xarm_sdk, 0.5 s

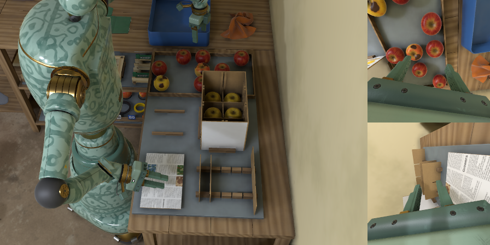R 342 -345 113, 94 1 -35, -34 -18 -92, 34. L 452 346 205, 1 -1 -100, 39 92 -1, 76. Base. Camera 483 -1120 1454, -5 61 -79, 100 5 -2
right.set_servo_cartesian([342.0, -345.3, 113.1, -110.8, -9.6, -85.5])
right.set_gripper_position(261)
left.set_servo_cartesian([451.7, 345.9, 204.6, -179.6, 0.6, 156.8])
left.set_gripper_position(588)
base.move(0.0, 0.0, 0.0)

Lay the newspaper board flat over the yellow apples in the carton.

right.set_servo_cartesian([238.8, -342.1, 98.0, -101.4, -0.1, -88.9])
left.set_servo_cartesian([451.7, 345.8, 204.6, -179.7, 0.6, 156.8])
